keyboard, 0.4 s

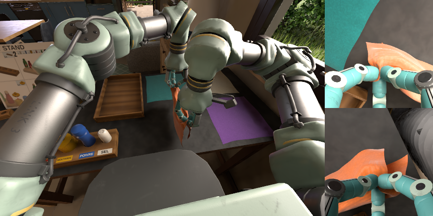R 89 332 239, 0 100 0, -77 0 -63, 1, tips 0 -8 144, 7 3 144, -9 4 144. L 54 331 438, 0 100 0, 94 0 -35, 2, tips 0 10 144, 7 -4 144, -8 -4 144. Base. Head -10 48. Camera 477, 0 75 66, 100 0 0

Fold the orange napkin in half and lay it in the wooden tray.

R> a3 r19 w2 x1 L> a2 r19 w4 x2
